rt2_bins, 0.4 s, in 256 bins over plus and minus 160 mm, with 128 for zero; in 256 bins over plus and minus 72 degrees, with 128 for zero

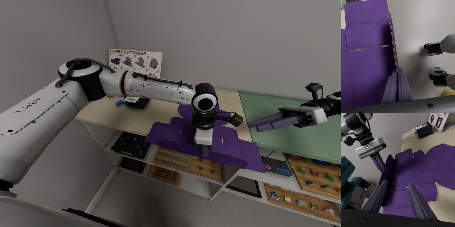R 535 -232 987, -25 86 -44, 85 -2 -53, 55. L 414 -52 909, 0 -21 -98, -100 2 0, 3. Base. Head 15 42. Camera 150 22 1329, 72 19 -67, 26 -97 0

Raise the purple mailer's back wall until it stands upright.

0 128 128 128 128 128 128 146 128 129 126 128 124 128 255 128 128 128 128 128
